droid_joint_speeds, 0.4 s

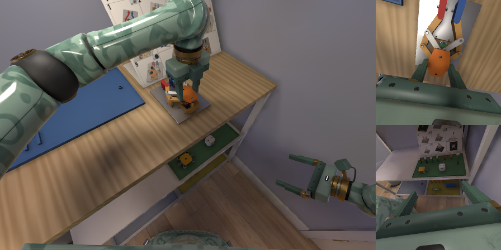R joints -28 57 8 107 134 -40 98, 381 -344 697, 55 65 -52, 77 -64 2, 110. L joints 96 8 -76 78 123 -126 -31, 555 8 894, 1 1 -100, 61 -79 0, 49. Torso joints 213. Base. Camera 195 1 1235, 57 1 -82, 2 -100 0

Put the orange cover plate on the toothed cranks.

[0.00, 0.00, 0.00, 0.00, 0.00, 0.00, 0.00, 0.00, -0.06, 0.00, 0.00, 0.00, -0.08, 0.04, -0.03, 0.64, 0.000, 0.000, 0.000, 0.000]
